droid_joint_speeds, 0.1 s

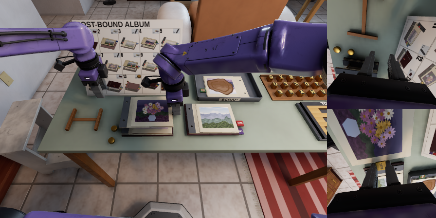R joints 130 3 49 91 109 80 -55, 477 -18 77, 1 -14 -99, 100 8 0, 23. L joints 140 39 31 98 -31 -80 -31, 524 271 101, 1 0 -100, 100 7 1, 35. Torso joints 658. Base. Head 4 53. Camera 124 5 545, 60 4 -80, 7 -100 0

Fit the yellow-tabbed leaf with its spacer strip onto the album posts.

[-0.07, -0.02, -0.03, 0.01, -0.03, -0.08, 0.07, 0.86, 0.00, 0.00, 0.00, 0.00, 0.00, 0.00, 0.00, 0.63, 0.000, 0.000, 0.000, 0.00, 0.00, 0.00]
